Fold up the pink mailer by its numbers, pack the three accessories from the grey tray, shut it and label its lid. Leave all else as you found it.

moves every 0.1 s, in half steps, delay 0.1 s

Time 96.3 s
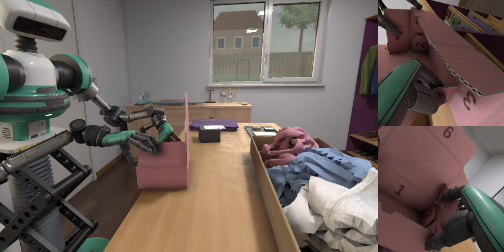C512 R463559404559580488580441498084t515499626i522593626m500603625r488595622l473592608e353558356 L485574455563577493511500599000t510460623i518448624m504448624r487448621l471449609e395546534

R517512515478480538500t500502500e572482487
R514514516475484541500t500503500i498500500m506492501e576482501 L499524502t507473487i502515494
R512518515473488540500t500504500i498499500e575486516 L500528500
R511522517469492538500t500505500m508489502e573488528 L500530500i501516493l500500501
R510526516465494538500t500505501i497499500r500499500l500502499 L499530502l501500500
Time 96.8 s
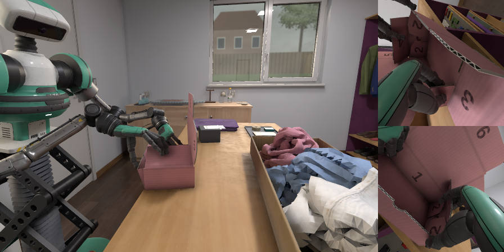C512 R465560406535590473593469519081t515504626i524591626m494609622r487594622l473592608e370553355 L485576456563578493511500599000t511460623i520447625m504448624r487450621l472450609e395546534

R509528514462496539500t500505500i497499500m511487503 L499532502
R509530509463496537500t500505500i497498500 L502532501
R506530505472498533500t500506500i497498500m513487504l499503499
R506530501482498527500t500506500m514486504r501500499l499503499 L502532501
R505526498492498520500t500501500i496501500m514487504r501499499l499502499
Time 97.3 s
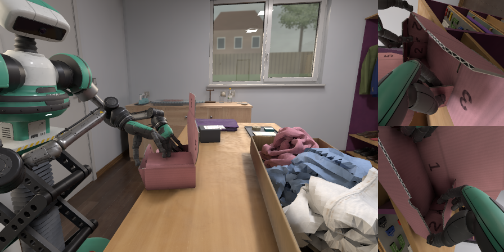C512 R465562408517583446597497525074t515509626i525589627m489608621r486592622l473592608e386550364 L484576456563578493511500599000t509460622i517447625m504448624r487449621l472450609e395546534

Rt500494499i496504499m515489504 L502534501
hold
Rt500496500i495501500r501503500l499503499
Rt500501500i495496500m514488503r501501500l499503499
Rt500503500
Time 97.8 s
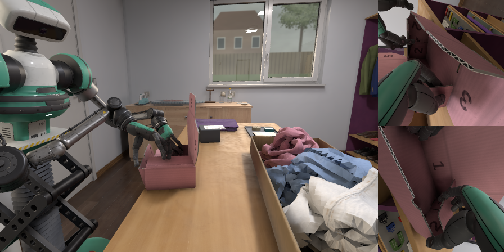C512 R465562408515581444597500525082t515504626i526595626m490607622r486590622l473590609e388550365 L484576456563577493511501599000t509460622i517447625m504448624r487449621l472450609e395546534

Rt500505500i495495500
R505518496t500505500i495495500m512488503l500501500
R510518494502498510500t500506500i495494501m512487504r501500500l500501500
R516518490502496510500t501507500i495494501m512487504l500499500
R526516489503492508500t501509499i495494500m512487503r501500500
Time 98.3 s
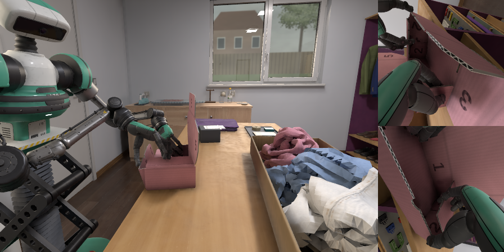C512 R466562409516582444596500527076t515506626i526590626m492603622r487589622l472592608e388549365 L484576456563577493511500599000t509460622i517447625m504448624r487449621l472450609e395546534

R534516486503490508500t500510500i495494500m511488503
R531514489504492506500t500510499i495492499m510487502r500499499l499500500
R522512489502496505500t500512498i495490499m508486502r500496500l499498500 L502532501
R514510491t501507499m507488502r500495500l499497499
Rt500504499i495493499m506487501r500492500l500494499
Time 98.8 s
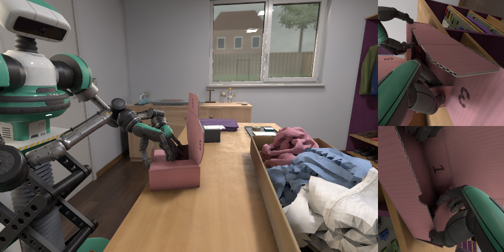C512 R471563407519582446594500535055t515518625i526583626m498594624r487585622l473585611e388548363 L484576456563578493511500599000t509460622i517447625m504448624r487449621l472450609e395546534

Rt500502499r500493500l500494499 L502534501
Rt500500499i499497499
Rt500499500i499499500m502496501
R504504493505500507500t500501500m501499500r500501500l500501500
R502500492511502514500t500501500i500501500m500501500r500502500l500502500
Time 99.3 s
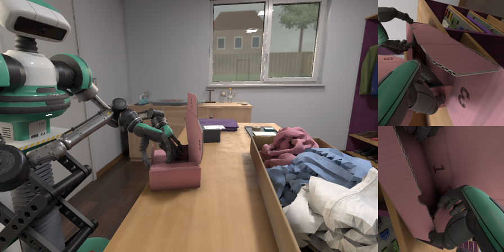C512 R472563407518583447594501535052t515515624i522580625m502586625r487577622l473579610e389548364 L484577456563577493511501599000t510460622i516447625m504448624r487450621l473450609e395546534

R500494491519504523500t500500501i500501500m500502500r500503500l500503500
R501488489526504533500t500499500i500501500m500502500r500503500l500503500
R505486489529504540500t500498500i500501500m500502500r500504500l500503500
R510486489530502542500t500496500i500501500m500504500r500505500l500503500
R510488489525494540500t500488500i499509500m501510500r500512500l500510499
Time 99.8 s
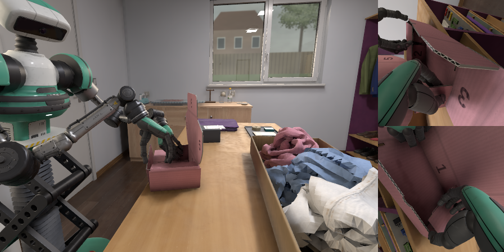C512 R470560406498593464592516535057t516515624i523584625m502590625r487581622l473582610e392546366 L484577456563577493511501599000t510460622i516447625m504448624r487450621l473450609e395546534

R513490488519486532500t500485500i498514499m502513500r500514500l500512497
R514496487512474524500m502514500
R513502484506462514500i499504500m502511500l500506498
R511506483503454508500t499497500m502509500l500502499
R512508481503450504500i500498501l500501500
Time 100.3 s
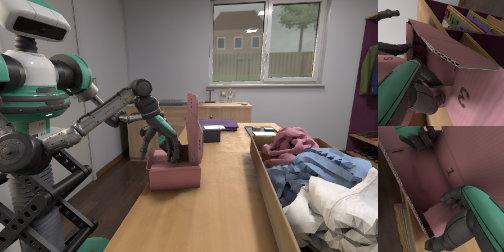C512 R472557403480595475574531559086t516499625i521597625m504603625r487596622l472596606e399541367 L484577456563577493511500599000t510460622i516447625m504448624r487450621l473450609e395546534

R512510481504450500500
R514512482509452496500
R514514482512454495500m500502500
R514514482513454493500m500500501
R514516482518456491500m500498501
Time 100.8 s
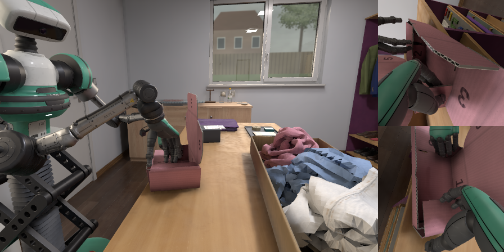C512 R475558399496597477541522588089t515498625i521596626m505607625r487596622l472597606e399539363 L484577456563577493511500599000t510460622i516447625m504448624r487450621l473450609e395546534

R514520485525462490500m500497501
R514522487531466491500m500496500
R514522487533468492500m500496500
R513520488528474494500i500499500
R511518492521482495500m499497500
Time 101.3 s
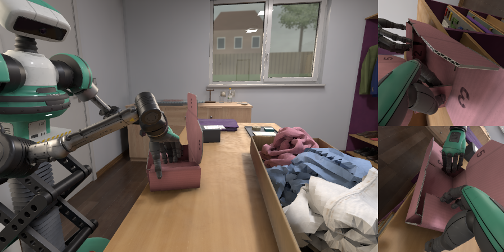C512 R478562396510599506510494599088t515497625i521598625m505603625r487596622l472597606e397539360 L484577456563577493511501599000t510460622i516447625m504448624r487450621l473450609e395546534

R507514495511490497500i500497500m499496500
R505510498503496499500i500496500m500496500
Rm500496500
Ri501495501m500495500
Ri501494501m500497500l500501500
R504506500499500502500t500506500i500490501m500493500r500494500l500496502
